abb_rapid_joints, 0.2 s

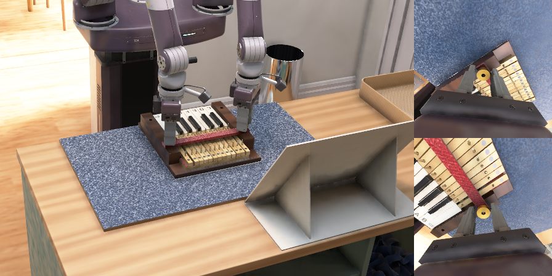R joints -11 34 32 85 0 28 123, 466 -114 950, 0 0 -100, 92 -38 0, 36. L joints -11 33 37 81 -1 30 -123, 467 109 949, 0 1 -100, 71 -70 0, 36. Torso joints 810. Base. Camera 1899 -732 1919, -76 39 -53, 42 91 6
T_ROB_R: MoveAbsJ [-10.6,34.4,32.2,84.8,-0.4,28.4,123.4], vmax, fine, tool0;
T_ROB_R: g_MoveTo 36.2;
T_ROB_L: MoveAbsJ [-11.3,32.6,36.6,80.7,-0.7,30.0,-122.8], vmax, fine, tool0;
T_ROB_L: g_MoveTo 36.2;
Set_torso [809.6];
Set_base [0.0,0.0,0.0];

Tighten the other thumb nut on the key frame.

T_ROB_R: MoveAbsJ [-10.5,34.4,32.2,84.8,-0.2,28.3,95.4], vmax, fine, tool0;
T_ROB_L: MoveAbsJ [-11.4,32.5,36.7,80.6,-0.9,30.0,-94.5], vmax, fine, tool0;
Set_base [-0.1,-0.1,0.0];
